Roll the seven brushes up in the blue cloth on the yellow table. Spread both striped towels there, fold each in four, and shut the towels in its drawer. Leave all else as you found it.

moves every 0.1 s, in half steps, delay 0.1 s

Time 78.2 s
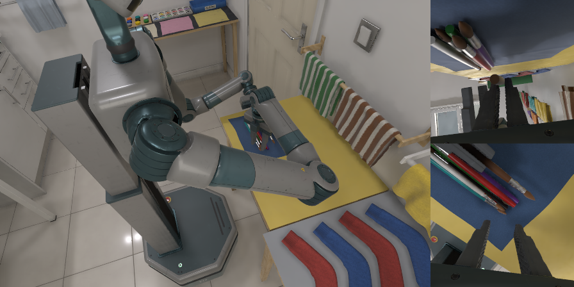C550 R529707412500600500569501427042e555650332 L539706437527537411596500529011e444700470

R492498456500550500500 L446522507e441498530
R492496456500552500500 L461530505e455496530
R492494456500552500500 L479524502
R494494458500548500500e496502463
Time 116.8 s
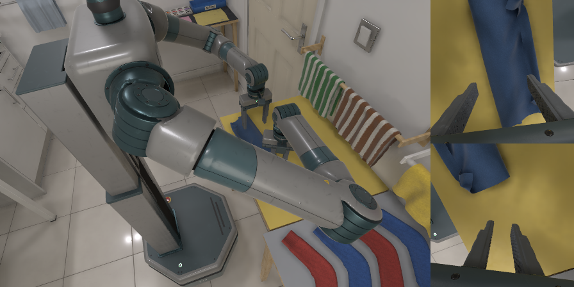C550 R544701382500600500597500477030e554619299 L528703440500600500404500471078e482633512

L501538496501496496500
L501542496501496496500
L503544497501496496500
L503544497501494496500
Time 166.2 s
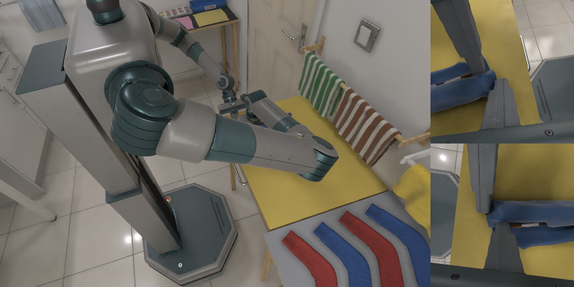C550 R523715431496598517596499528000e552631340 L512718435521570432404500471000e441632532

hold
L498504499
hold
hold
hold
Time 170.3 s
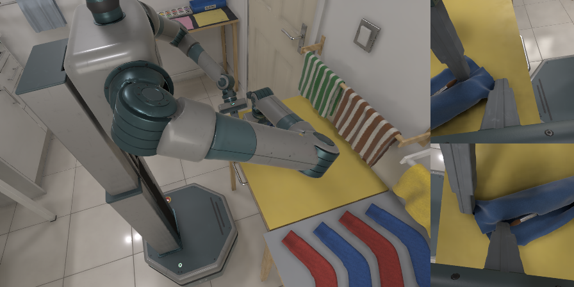C550 R529715434496598517596499528000e552630342 L512718435521570432404500471000e441632532

hold
hold
hold
hold
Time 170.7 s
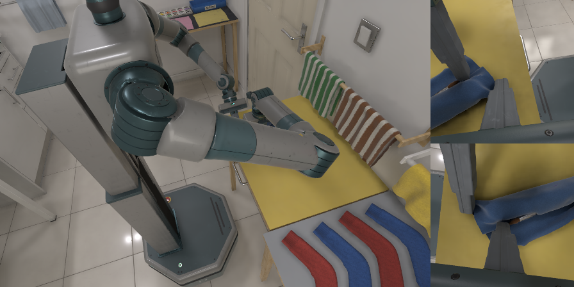C550 R529715434496598517596499528000e552630342 L512718435521570432404500471000e441632532

hold
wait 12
L499506498
hold
hold
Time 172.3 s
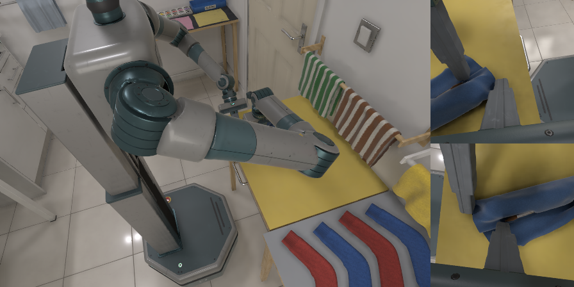C550 R529715434496598517596499528000e552630342 L512718435521570432404500471000e441632532

L498504499
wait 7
L498506499
hold
hold
hold
hold
hold
hold
L498504499
hold
hold
hold
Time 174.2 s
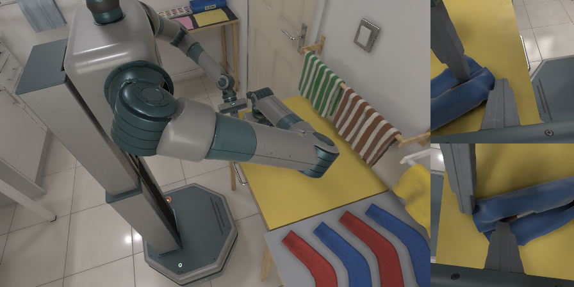C550 R529715434496598517596499528000e552630342 L512718435521570432404500471000e441632532

hold
hold
hold
L499506498
hold
hold
L498504499
hold
hold
hold
hold
hold
L498506499
hold
hold
hold
hold
hold
L498504499
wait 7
L499506498
hold
hold
L498504499
hold
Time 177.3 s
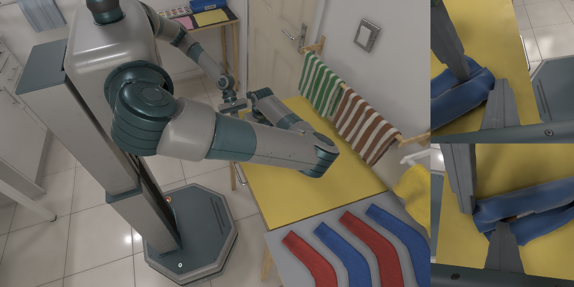C550 R529715434496598517596499528000e552630342 L512718435521570432404500471000e441632532

hold
hold
hold
hold
hold
L498506499
hold
hold
hold
hold
hold
L498504499
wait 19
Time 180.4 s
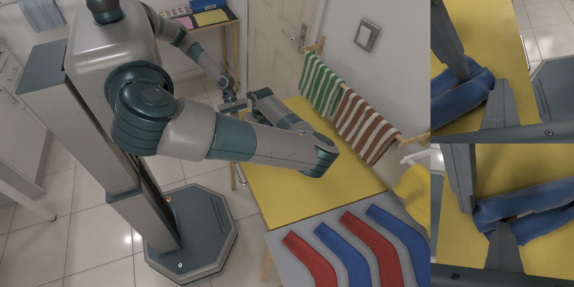C550 R529715434496598517596499528000e552630342 L512718435521570432404500471000e441632532

hold
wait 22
R499498498500498500500
R501498498500488500500
R503498497500476500500
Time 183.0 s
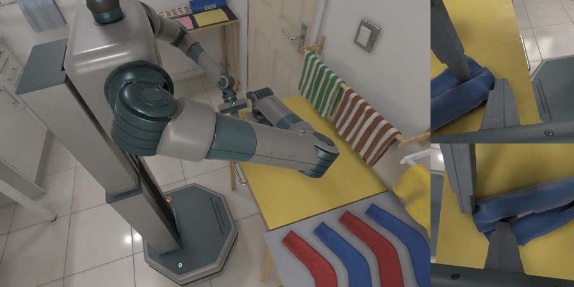C550 R529715434496598517596499529000e552630342 L512718435521570432404500471000e441632532

R506498495500468500500
R506498493500462500500 L498506499
R508498494500462500500
R506498493500462500500
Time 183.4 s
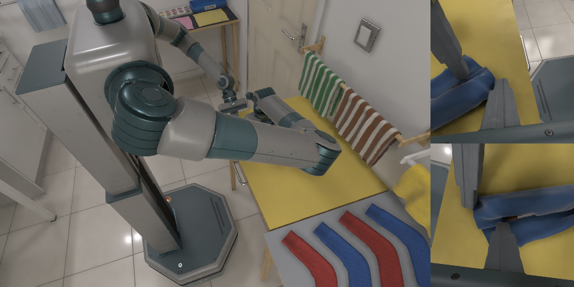C550 R530715434493598516591499542000e553628343 L512718435521570432404500471000e441632532

R506498493500462500500 L498504499
R508498494500464500500
R509498497500474500500
R510498501
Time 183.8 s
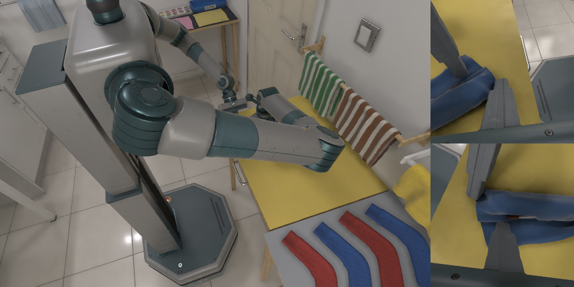C550 R531715433490599514580500560000e555625344 L512718435521570432404500471000e441632532

R511500503500494500500
R513500506
R513498506
R513498506 L499506498
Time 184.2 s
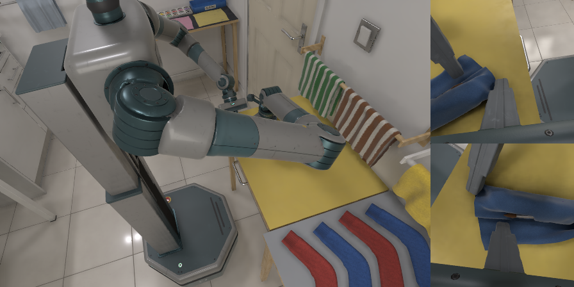C550 R533715434489599513576500565000e555624345 L512718435521570432404500471000e441632532

R513498506
R513498506
R513498506
R513498506 L498504499
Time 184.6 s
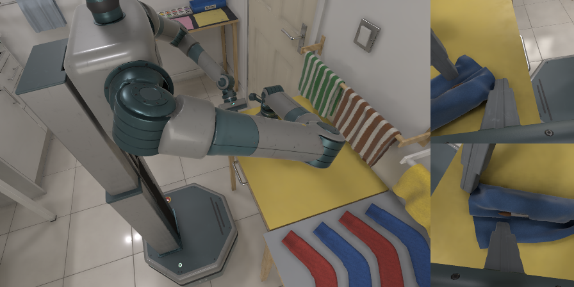C550 R535715435489599513576500565000e555624346 L512718435521570432404500471000e441632532

R513500506
R513500506
R513500506
R513498504
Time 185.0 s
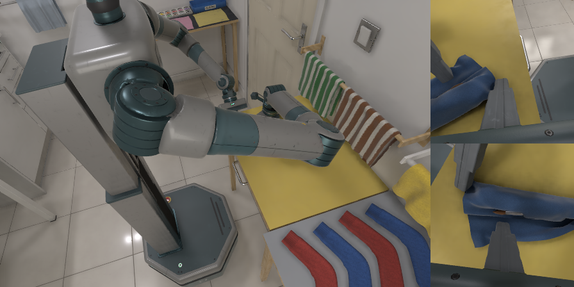C550 R537715436489599513576500565000e555624347 L512718435521570432404500471000e441632532

hold
R504498501 L498506499
hold
hold
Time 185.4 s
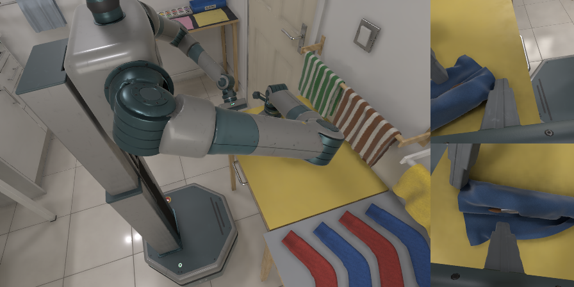C550 R539715437489599513576500565000e555623347 L512718435521570432404500471000e441632532

hold
hold
hold
hold
hold
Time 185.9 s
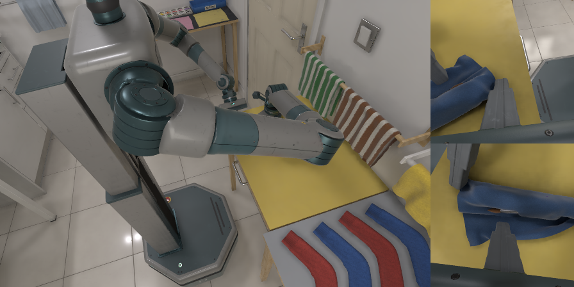C550 R539715437489599513576500565000e555623347 L512718435521570432404500471000e441632532

hold
hold
hold
hold
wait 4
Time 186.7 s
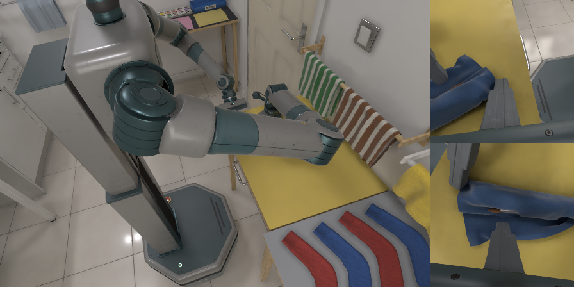C550 R539715437489599513576500565000e555623347 L512718435521570432404500471000e441632532

hold
hold
hold
hold
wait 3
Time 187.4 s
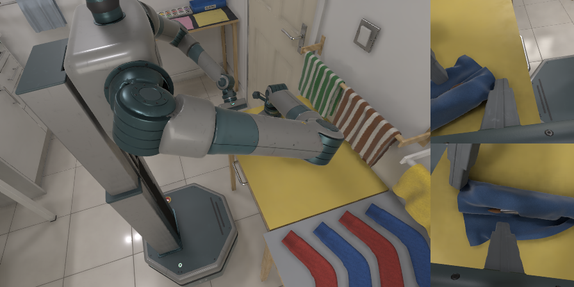C550 R539715437489599513576500565000e555623347 L512718435521570432404500471000e441632532

hold
hold
hold
hold
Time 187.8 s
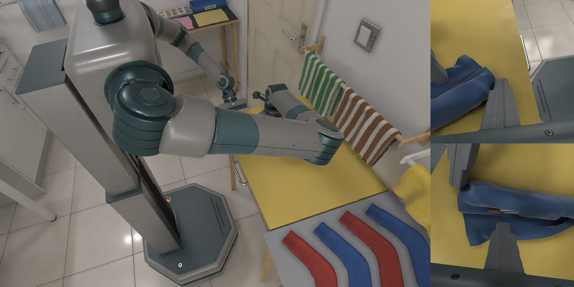C550 R539715437489599513576500565000e555623347 L512718435521570432404500471000e441632532

hold
hold
hold
hold
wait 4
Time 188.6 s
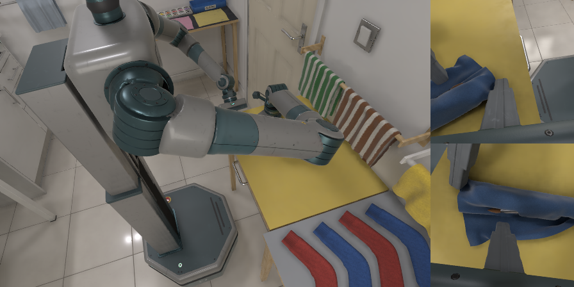C550 R539715437489599513576500565000e555623347 L512718435521570432404500471000e441632532

hold
hold
hold
hold
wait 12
